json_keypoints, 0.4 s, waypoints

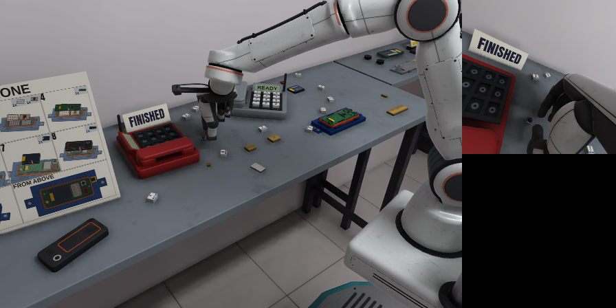R 666 172 20, 0 0 -100, 83 -56 0, 6, tips 24 47 154, 25 87 156, 9 62 106, -14 57 94, -30 56 85. Base. Camera -55 822 616, 57 -59 -56, -71 -71 2
{"arm": {"points": [665.5, 171.8, 140.0, 655.0, 178.9, 20.0, 676.6, 164.3, 20.1], "thumb": [24.3, 46.8, 154.3], "index": [25.4, 86.5, 156.4], "middle": [9.3, 61.8, 105.8], "ring": [-14.0, 57.2, 94.0], "little": [-30.4, 55.7, 84.9]}, "base": [0.0, 0.0, 0.000]}

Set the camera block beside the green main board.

{"arm": {"points": [676.0, 179.4, 127.8, 665.6, 186.9, 7.7, 687.9, 172.1, 7.8], "thumb": [24.7, 47.3, 153.7], "index": [25.2, 86.8, 156.5], "middle": [9.2, 61.9, 106.0], "ring": [-14.0, 57.2, 94.2], "little": [-30.2, 55.8, 84.5]}, "base": [0.0, 0.1, 0.000]}
